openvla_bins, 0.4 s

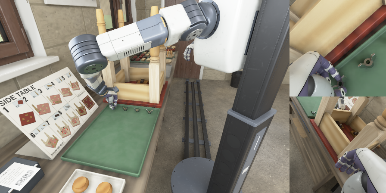R 367 -290 1184, 4 94 34, -93 16 -33, 60, tips 15 9 124, 21 84 125, 4 85 126, -13 85 122, -28 87 109. L -193 63 955, 3 88 47, -33 46 -83, 4, tips 16 -33 124, 16 -61 125, 7 -43 70, -10 -40 62, -21 -39 56. Base. Camera 1284, -3 -88 -47

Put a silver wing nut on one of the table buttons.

128 128 128 128 128 128 160 128 128 128 128 128 128 128 128 128 128 128 128 128 128 128 127 104 115 128 128 128 0 128 127 127 128 130 127 128 128 126 128 127 125 127 127 126 128 128 128
